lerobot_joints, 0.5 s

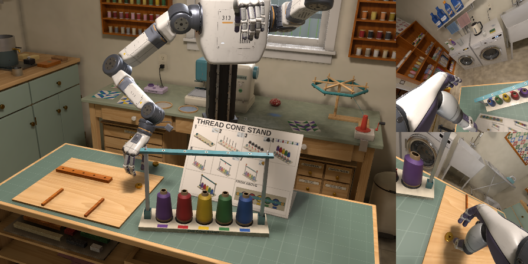R joints -17 52 -19 110 1 -68 89, 380 -422 93, 0 0 -100, 68 -74 0, 36, tips 15 21 124, 23 73 126, 6 72 125, -10 40 66, -21 39 60. L joints 111 2 -77 78 72 -98 73, 557 -96 635, 0 0 -100, -100 0 0, 96, tips 15 12 123, 21 -106 124, 4 -106 125, -13 -107 122, -28 -104 102. Torso joints 925. Base. Camera 1734 -419 840, -90 15 -40, 16 99 2
{"right_j1.pos": -16.6, "right_j2.pos": 51.8, "right_j3.pos": -19.3, "right_j4.pos": 109.8, "right_j5.pos": 0.9, "right_j6.pos": -68.4, "right_j7.pos": 89.4, "right_grip.pos": 37, "right_thumb_x.pos": 14.8, "right_thumb_y.pos": 21.4, "right_thumb_z.pos": 124.5, "right_index_x.pos": 23.5, "right_index_y.pos": 72.7, "right_index_z.pos": 125.9, "right_middle_x.pos": 6.1, "right_middle_y.pos": 72.0, "right_middle_z.pos": 124.9, "right_ring_x.pos": -10.0, "right_ring_y.pos": 40.0, "right_ring_z.pos": 66.0, "right_little_x.pos": -21.4, "right_little_y.pos": 38.8, "right_little_z.pos": 59.6, "left_j1.pos": 110.9, "left_j2.pos": 1.9, "left_j3.pos": -77.2, "left_j4.pos": 77.7, "left_j5.pos": 71.5, "left_j6.pos": -98.1, "left_j7.pos": 72.7, "left_grip.pos": 100, "left_thumb_x.pos": 15.1, "left_thumb_y.pos": 12.0, "left_thumb_z.pos": 123.1, "left_index_x.pos": 21.1, "left_index_y.pos": -105.7, "left_index_z.pos": 124.2, "left_middle_x.pos": 4.0, "left_middle_y.pos": -106.2, "left_middle_z.pos": 125.3, "left_ring_x.pos": -12.5, "left_ring_y.pos": -106.9, "left_ring_z.pos": 121.6, "left_little_x.pos": -28.1, "left_little_y.pos": -104.4, "left_little_z.pos": 102.2, "t1.pos": 925.3, "forward.pos": 0.0, "left.pos": 0.0, "turn_left.pos": 0.0}

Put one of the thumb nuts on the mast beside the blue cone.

{"right_j1.pos": -15.3, "right_j2.pos": 46.6, "right_j3.pos": -21.5, "right_j4.pos": 102.1, "right_j5.pos": -3.8, "right_j6.pos": -64.3, "right_j7.pos": 90.9, "right_grip.pos": 38, "right_thumb_x.pos": 14.9, "right_thumb_y.pos": 21.5, "right_thumb_z.pos": 124.5, "right_index_x.pos": 23.5, "right_index_y.pos": 73.3, "right_index_z.pos": 125.9, "right_middle_x.pos": 6.1, "right_middle_y.pos": 72.8, "right_middle_z.pos": 125.0, "right_ring_x.pos": -10.0, "right_ring_y.pos": 40.1, "right_ring_z.pos": 66.2, "right_little_x.pos": -21.1, "right_little_y.pos": 38.8, "right_little_z.pos": 59.7, "left_j1.pos": 110.9, "left_j2.pos": 1.9, "left_j3.pos": -77.2, "left_j4.pos": 77.6, "left_j5.pos": 71.6, "left_j6.pos": -98.1, "left_j7.pos": 72.7, "left_grip.pos": 100, "left_thumb_x.pos": 15.1, "left_thumb_y.pos": 12.0, "left_thumb_z.pos": 123.1, "left_index_x.pos": 21.1, "left_index_y.pos": -105.7, "left_index_z.pos": 124.2, "left_middle_x.pos": 4.0, "left_middle_y.pos": -106.2, "left_middle_z.pos": 125.3, "left_ring_x.pos": -12.5, "left_ring_y.pos": -106.9, "left_ring_z.pos": 121.6, "left_little_x.pos": -28.1, "left_little_y.pos": -104.4, "left_little_z.pos": 102.2, "t1.pos": 925.0, "forward.pos": 0.0, "left.pos": 0.0, "turn_left.pos": 0.0}
